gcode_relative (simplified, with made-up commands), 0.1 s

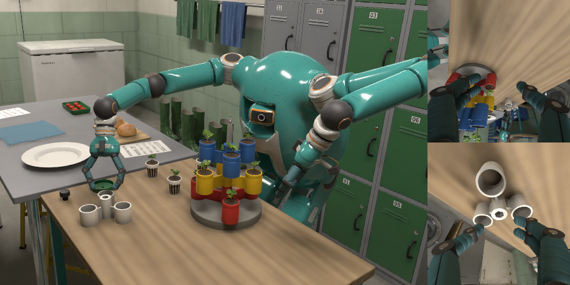R 694 -73 107, 23 35 -91, -82 57 2, 51, tips 0 -34 146, 12 34 147, -12 34 147. L 379 365 201, 18 -40 -90, 91 42 0, 61, tips 0 40 146, 12 -39 147, -12 -39 147. Base. Camera 1118 1011 675, -57 -74 -35, -80 60 3

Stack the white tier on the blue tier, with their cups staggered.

T1 G91 G1 X0.7 Y0.0 Z-10.8 A0.0 B0.0 C0.0 S42.3
T1 M100 (thumb) 0.0 3.2 0.1
T1 M100 (index) 0.0 -3.0 0.1
T1 M100 (middle) 0.0 -3.0 0.1
T2 G91 G1 X0.0 Y0.0 Z0.0 A0.0 B0.0 C0.0 S62.1
